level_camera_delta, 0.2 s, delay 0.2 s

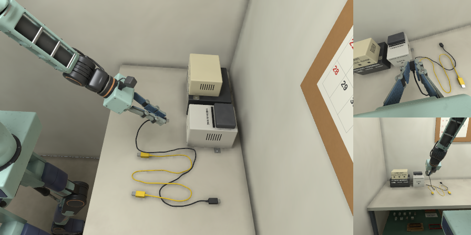R -7 679 581, 77 63 0, 0 1 -100, 17. Base. Camera 1720, 6 76 65, 100 -7 0

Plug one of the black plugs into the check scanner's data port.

R476552545500500500483 B500500500
